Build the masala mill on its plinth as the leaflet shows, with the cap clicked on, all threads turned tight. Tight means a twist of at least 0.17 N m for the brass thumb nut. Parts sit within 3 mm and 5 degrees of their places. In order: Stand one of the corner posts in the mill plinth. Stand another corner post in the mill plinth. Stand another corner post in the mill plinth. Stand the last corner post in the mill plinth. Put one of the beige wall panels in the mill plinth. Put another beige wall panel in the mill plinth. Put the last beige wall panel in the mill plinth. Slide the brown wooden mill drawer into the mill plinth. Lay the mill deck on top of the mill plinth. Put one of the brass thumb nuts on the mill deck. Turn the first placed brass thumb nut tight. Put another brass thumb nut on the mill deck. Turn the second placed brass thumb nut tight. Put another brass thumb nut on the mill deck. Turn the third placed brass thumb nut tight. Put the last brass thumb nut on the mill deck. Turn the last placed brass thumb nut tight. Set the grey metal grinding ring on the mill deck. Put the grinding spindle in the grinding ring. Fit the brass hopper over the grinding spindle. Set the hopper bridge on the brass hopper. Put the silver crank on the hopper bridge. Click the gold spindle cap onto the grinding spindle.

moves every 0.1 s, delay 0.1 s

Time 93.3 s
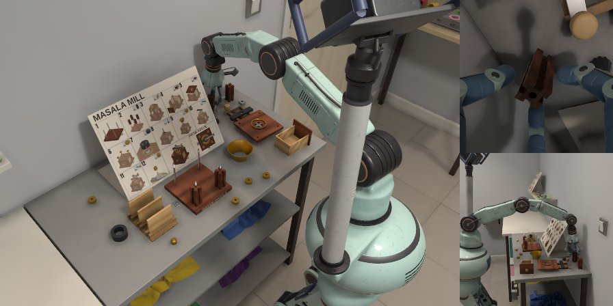C544 R485748589492599512478510403046t500468646i527516646m474515646e540658515

R500500500t500504500i497498500m504498500
Ri495497500m504498500
Rt500505500m504498500
Rt500505500i496498500m504498500
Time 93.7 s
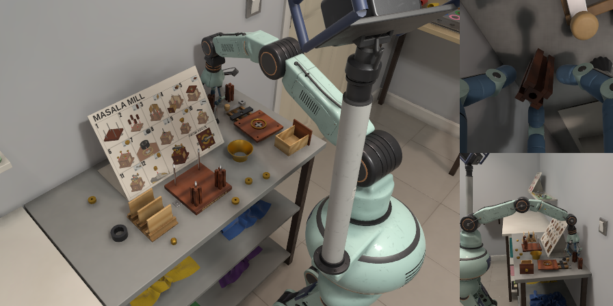C544 R485748589492599512478510403041t500471646i525514647m476514646e540658515

Rt500504500i495498500m504498500
Rt500505500i495498500m504498500
Rt500504500i496497500m504498500
Rt500504500i495497500m504498500
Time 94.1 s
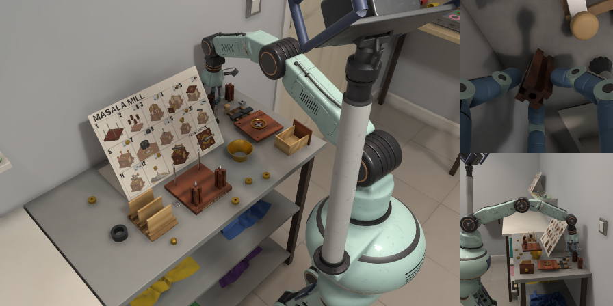C544 R485748589492599512478510403031t500477646i520512647m480512647e540658515

Rt500505500i500500499m499500500
R500501500t500502499i496498498m503498498
Rt500504498i493496497m507496497
Rt500502498
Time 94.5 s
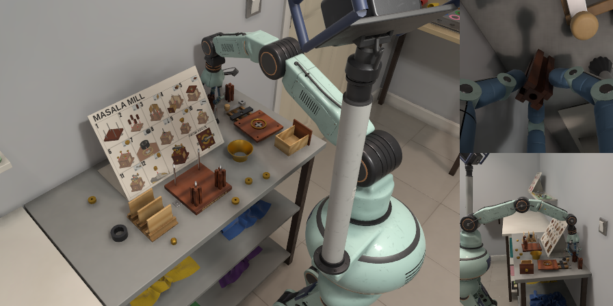C544 R485748589492599512478510403028t500480646i519511646m480511647e540658515

Rt500503499i493497498m508497498
hold
hold
R500485500500498500500
R501469499500495500500
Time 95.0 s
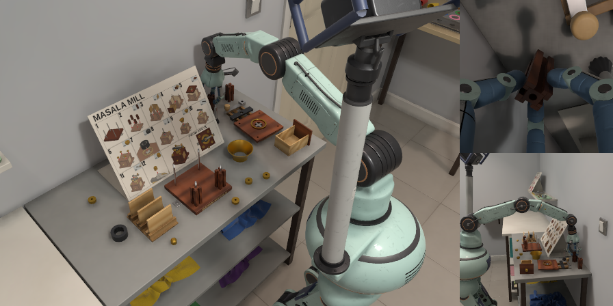C544 R485746589492599511479510403026t500480646i519510647m481510647e540657515

R502455498500491500500
R503449496499489499500
R505445493499488499500
R508448488499487499500i492499497m507498497
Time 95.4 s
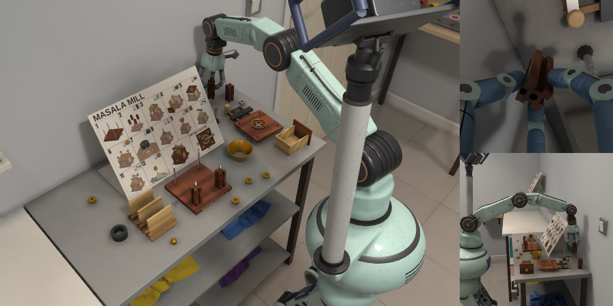C544 R486724587491599510495509401026t500480646i519510647m481511647e543647512

R515456479499487500500
R520466469499487500500
R520480458500487499500
R515493450500487499500
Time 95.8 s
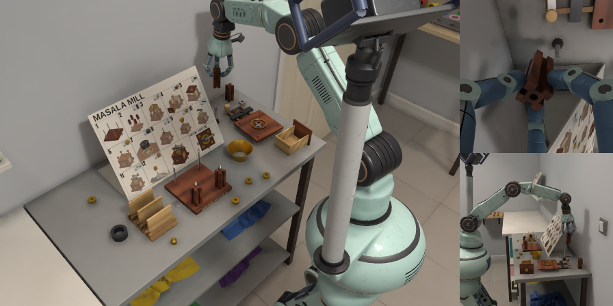C544 R494709574489599508514509401026t500480646i518511647m481511647e551627501

R507499447499487500500
R499501446499487500500
R492501446499487500500
R488500446499487500500
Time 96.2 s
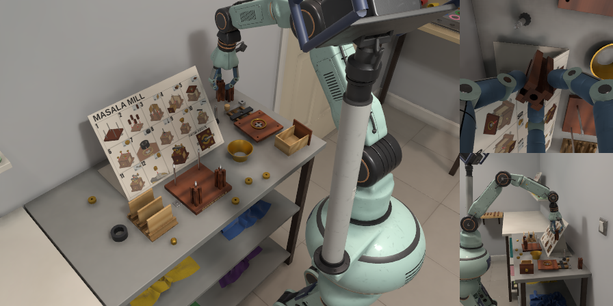C544 R494709550488599506533509406026t500480646i518511647m481511647e555614487

R485500447499487500500
R483500448499486500500
R482500448499487500500
R481500449499487500500
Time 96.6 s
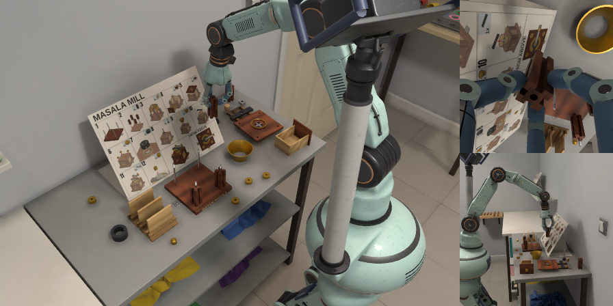C544 R488709527487599503552509415026t500480646i518511647m481511647e556608476

R481500448499487501500
R482501450500487501500
R485504457500489501500
R488505468499492500500
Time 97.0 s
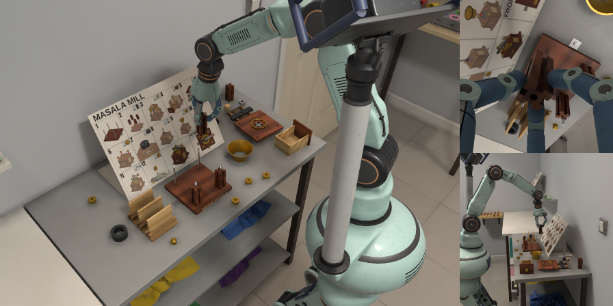C544 R480710506486599501566510426026t500480646i518511647m481511647e556606468

R493504483499496500500t500501499m508499497
R498502495
hold
hold
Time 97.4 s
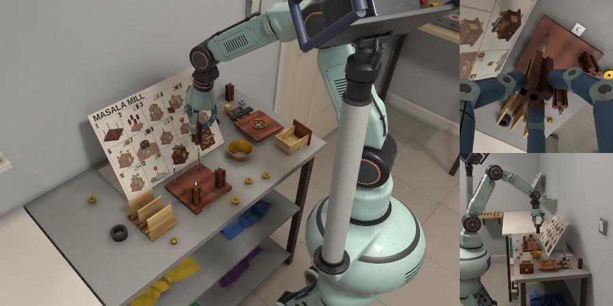C544 R478711501486599499569510428026t500480646i519511647m481511646e555606467

R500508501500499499500
R500517501501498497500
R500517501t500501500
R500513500
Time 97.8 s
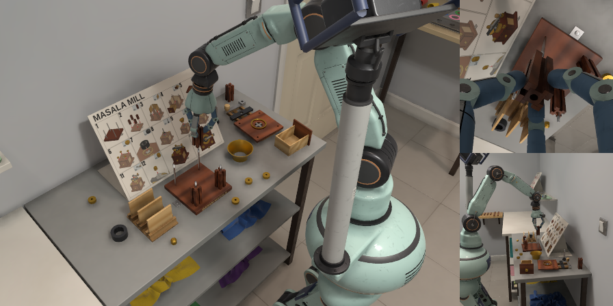C544 R478716501488599500571508430026t500480646i519511647m481511646e552608469

R501510500
R500508500
R500508500
R500508500
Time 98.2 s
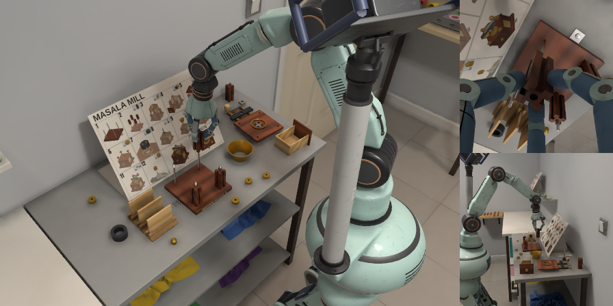C544 R479720501488599500571508430027t500480646i519511647m481511646e550609469

R500508500
R500508500
R500505500
hold
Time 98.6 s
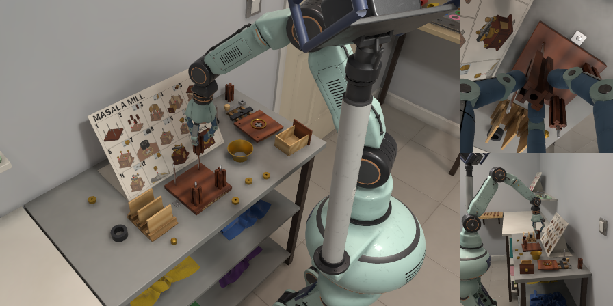C544 R479723502488599500571508430027t500480646i519511647m481511646e549610470

hold
R500509499
R500518499
R499525499
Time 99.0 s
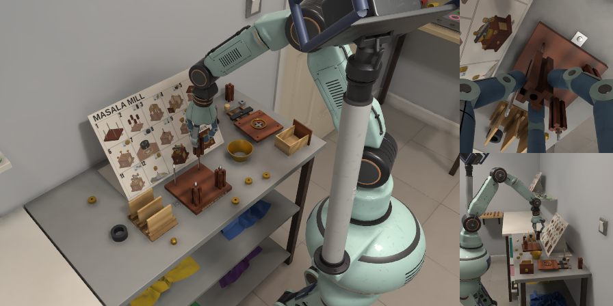C544 R479727501488599500571508430027t500480646i519511647m481511646e547611471

R499529500
R500531500
R500529500
R500522500
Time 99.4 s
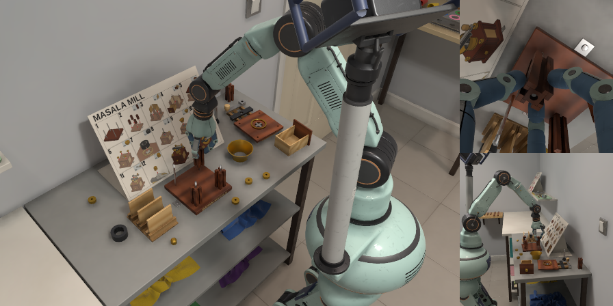C544 R479740501489599500570508429027t500480646i519511647m481511646e541616474

R500515500
R500507500
hold
hold
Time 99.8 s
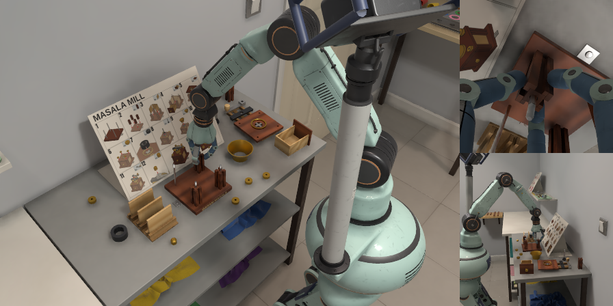C544 R479744501488599500570508429027t500480646i519510647m481511646e539618475

Rt500501500i496499499m504499499
Rt500501500i499500500m501500500
Rt500498500i502501500m498501500
Rt500495500i504502500m496502500
Rt500491500i507505500m493504500
Rm494504500
Ri504503500m497502500
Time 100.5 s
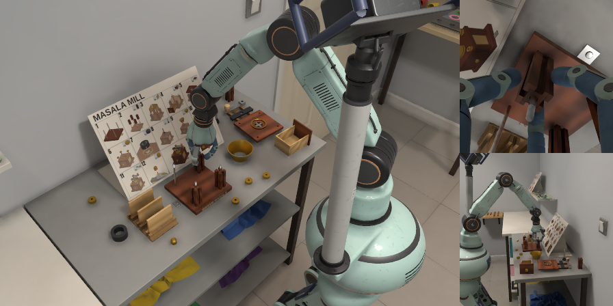C544 R479744501488599500570508430041t500472646i525514647m475514646e539618475

Ri501501500
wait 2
R502485500t500494500i505503500m495503500
R505470502500503500500
R511465512500516499500
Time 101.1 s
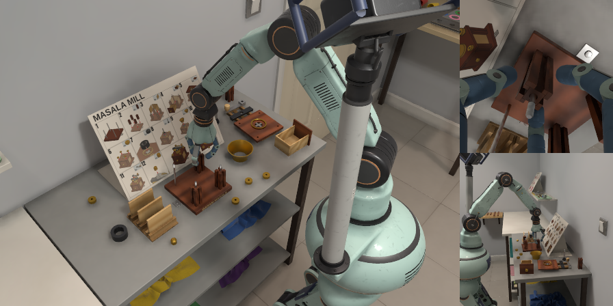C544 R479740501488599500570509429049t500468646i528516647m472516646e543615474

R518468523500530498500
R522477534499538498500
R525486541499541499500
R526494544500541500500
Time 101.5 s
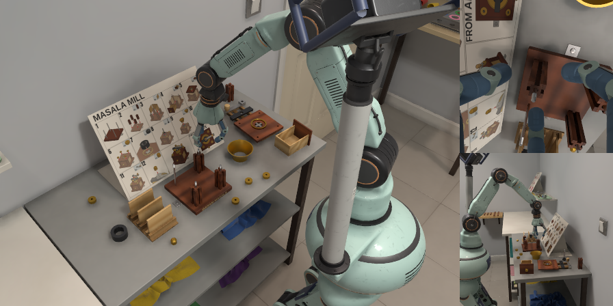C544 R487728513491600504531507405055t500465646i531518647m469518646e551610475

R526498545501541500500
R525499546501541500500
R522499547502541501500
R519500548502541501500
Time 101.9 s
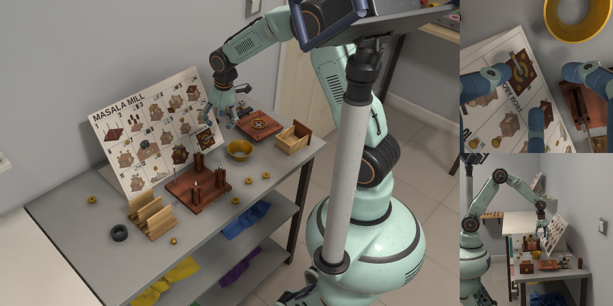C544 R497726531494599508478507403055t500465646i531518647m469518646e553611480

R516501548502541502500
R513500550503541503500
R510500550503541503500
R506500551504541503500
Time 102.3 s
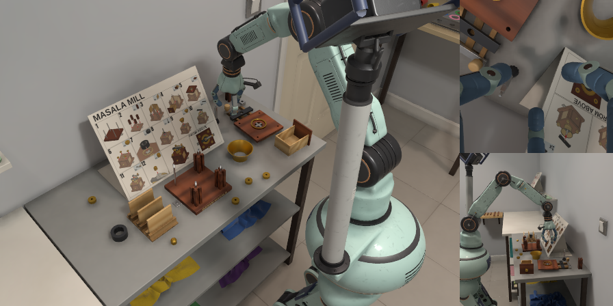C544 R505726555498599514420507440055t500465646i531518647m469518646e553618492

R502500552504541504500
R499500551505540505500
R497501552505540505500
R495503552505541506500
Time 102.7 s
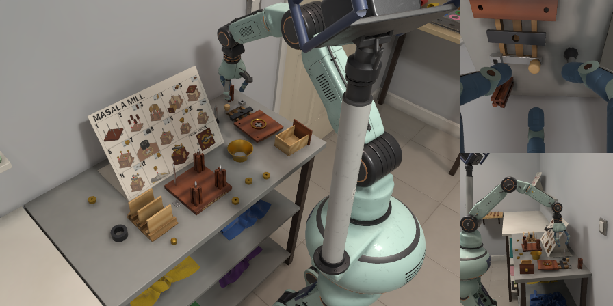C544 R505726578503598519400503498055t500465646i531518647m469518646e549630503

R494506551506541507500
R494512549507540507500
R495519545507539507500
R496526532506533507500
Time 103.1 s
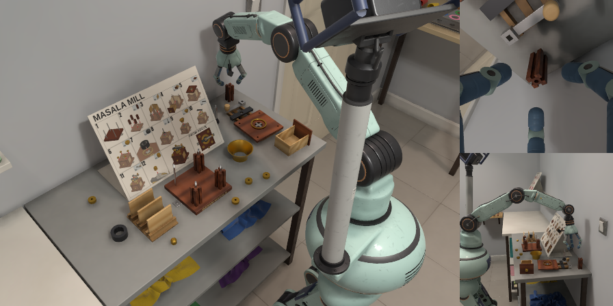C544 R503730600506597523417492556055t500465646i531518647m469518646e545652516

R497527518505525506500
R498517507504514503500
hold
hold
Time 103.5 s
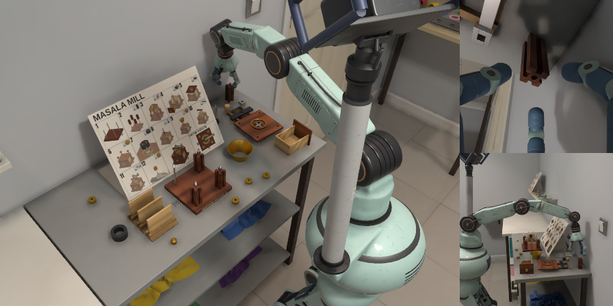C544 R502739607508596526439484578055t500465646i531518647m469518646e544660519

R500500500
R500502501t500503500i497498500m503498500
R502509502i495497499m504498499
R503517504i497498500m503499500
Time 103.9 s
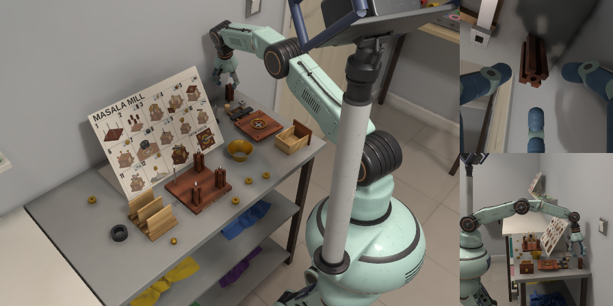C544 R502740607508596527439483577053t500466646i530517647m470517646e544661519

R503521505499499500500t500502500i496498499m504498499
R502520505t500499500i500500501m499500500
R501512504t500503499i496497498m504498499
Rt500500501i501501500m499501500
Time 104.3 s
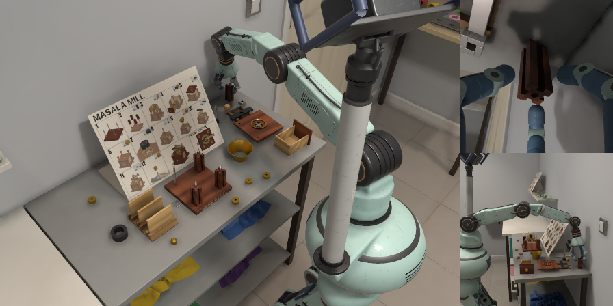C544 R503748609508596526438484577047t500468646i527516647m473516646e544668521

Rm499501501
Rt500503501i498499501m502499501
Rt500505500
R500501500t500506499m504498500
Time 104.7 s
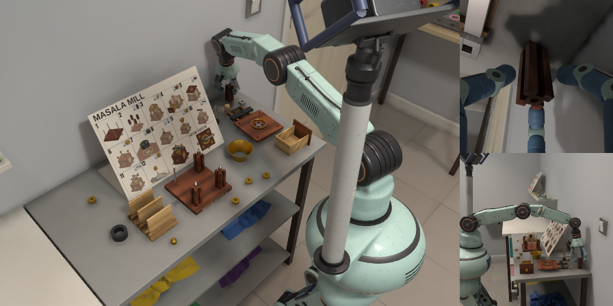C544 R503748609508596526438484577042t500471647i525515647m474515647e544668521

Rt500506500i496497500m504497500
Rt500505500i496497500m504497500
Rt500505500i496497500m504497500
Rt500505500i496498500m504498500
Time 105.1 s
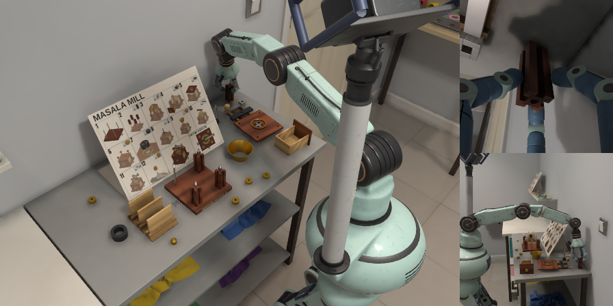C544 R503749609508596526438484577031t500478647i521512647m479512647e544668521

Rt500505500i495498500m505498500
Rt500502499i497499499m503499499
Rt500503498i494496497m506497497
hold
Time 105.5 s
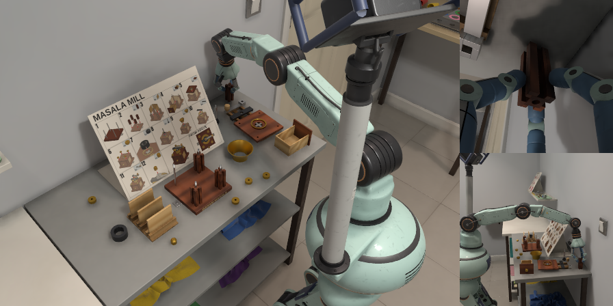C544 R503748609508596526438484577028t500480647i520511647m480511647e544668521

Ri494497497
hold
hold
R500486500500502501500
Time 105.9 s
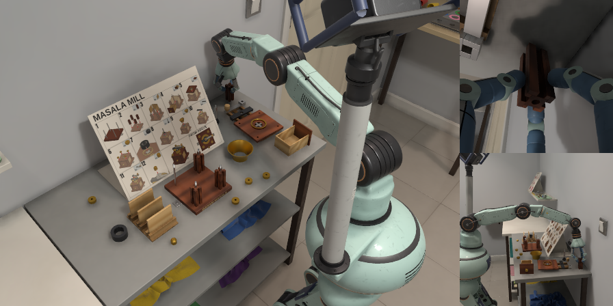C544 R503749609508596526438484577027t500480646i519510646m480511646e544668521

R500471499500505501500
R500458497499509501500
R500452495498512502500
R500449491499513502500
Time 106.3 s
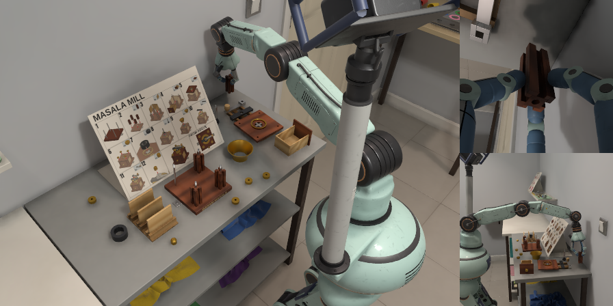C544 R503732608508597524449484584027t500480646i519510646m480511646e544662520

R500450486499514501500
R499455477498514501500
R498462468498514501500
R497476458499513501500
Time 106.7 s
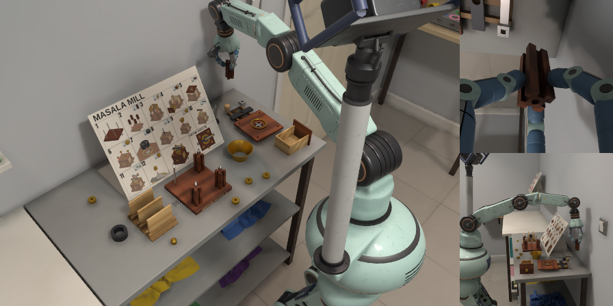C544 R503712598511597520468485593027t500480646i519510646m480511646e545648514

R495489451499513501500
R492496449499514501500
R488499449498514501500
R485500450498514501500
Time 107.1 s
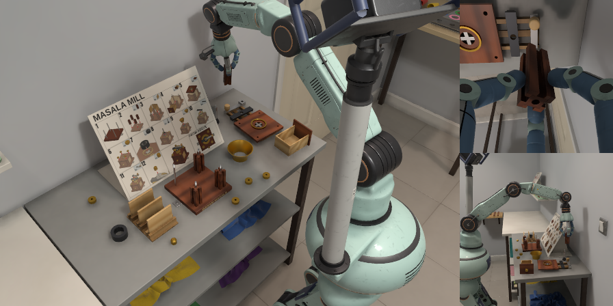C544 R500709576513598517488485598027t500480646i519510646m480511646e546630500

R483500451498514500500
R481500451499514500500
R480500451499514501500
R480500451499514501500
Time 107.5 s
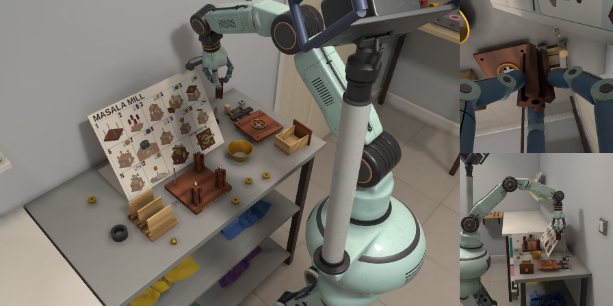C544 R492710554516598512509486599027t500480646i519510646m480511646e544623490

R480500453499513500500
R478500453499514500500
R478501453499514500500i494499498
R478500452499514500500
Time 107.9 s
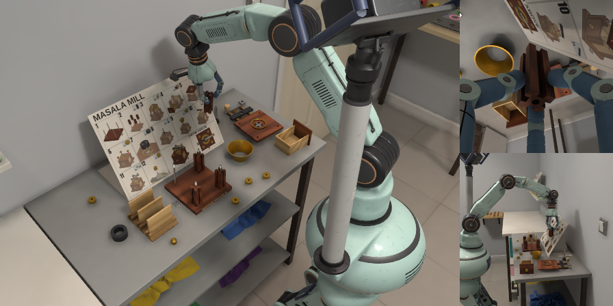C544 R483710533518598508529487595027t500480646i519510646m480511646e540621482

R478500453499514499500
R477500453499514499500
R477500453499514499500
R477500453500513500500
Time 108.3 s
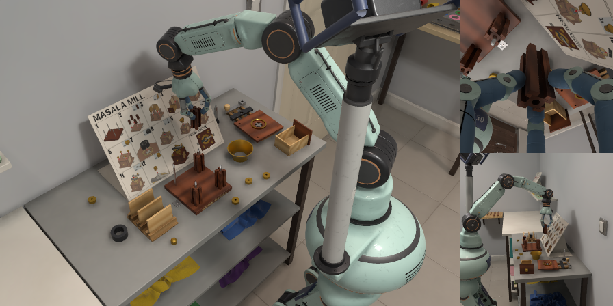C544 R473710512521598503548487587027t500480646i519511646m480511646e535621475

R477501452500513499500
R477501452500514499500
R478501455500514499500
R482503463500511499500
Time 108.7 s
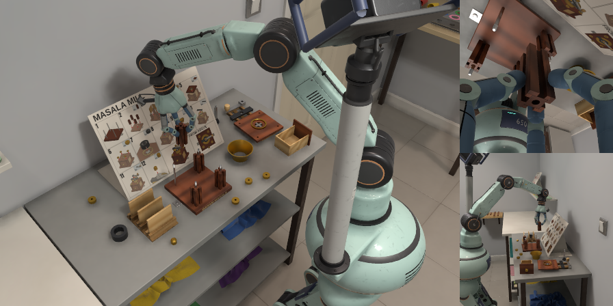C544 R464710491523597500565485575027t500480646i519511646m480511646e529624467

R486506471499508499500
R493504484499505500500
hold
hold
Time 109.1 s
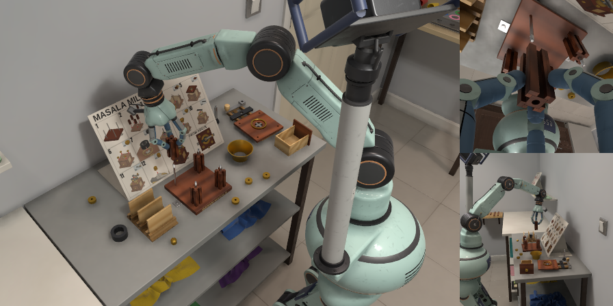C544 R460711483523597498570485569027t500480646i519511646m480511646e526626465

R500500501
R499502500
R499510500500499500500
R499517500499498500500
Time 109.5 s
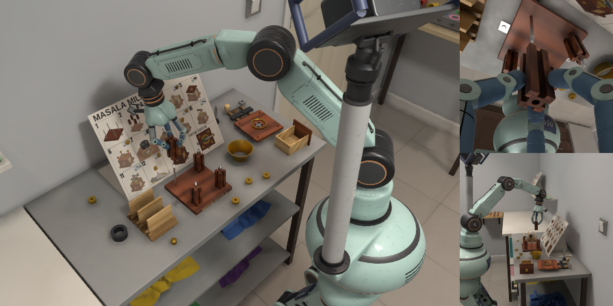C544 R460713483523597498570485570027t500480646i519511646m480511646e526626465

R499517500499498500500
R499513500
R500510500
R500508500i494497498m505499499
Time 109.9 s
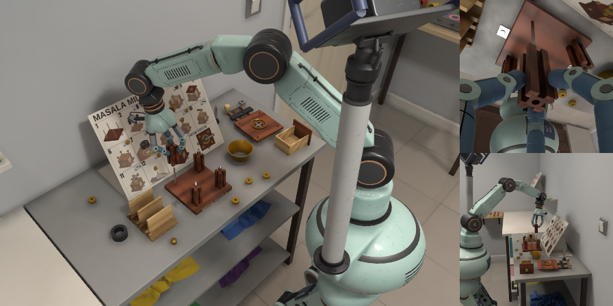C544 R460719483524597497569485571027t500480646i519511646m480511646e524628466

R500506500
R500506500
hold
hold
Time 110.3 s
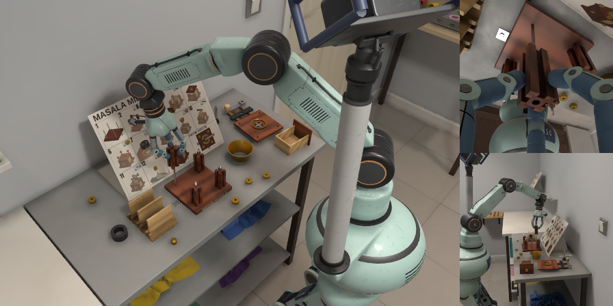C544 R460722483524597497569485571027t500480646i519511647m480511647e524629466

R500500500
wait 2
R498502500500500499500
R497503499501501498500
R497506499
